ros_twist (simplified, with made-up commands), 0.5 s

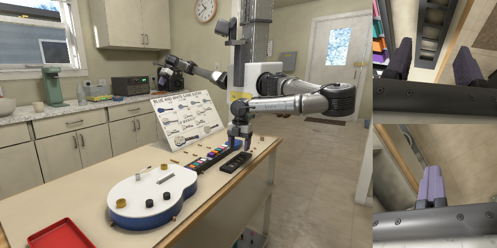R 479 -360 333, 52 2 -85, 10 -99 4, 0. L 363 344 92, 0 0 -100, -45 89 -1, 61. Base. Camera 913 1016 436, -39 -88 -27, -91 41 -3

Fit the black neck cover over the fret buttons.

right_twist: {linear: {x: 0.000, y: 0.000, z: 0.000}, angular: {x: 0.00, y: 0.00, z: 0.00}}
right_gripper: {position: 0.000}
left_twist: {linear: {x: 0.005, y: -0.001, z: -0.031}, angular: {x: 0.00, y: 0.00, z: -0.02}}
left_gripper: {position: 0.070}
cmd_vel: {linear: {x: 0.000, y: 0.001}, angular: {z: 0.001}}
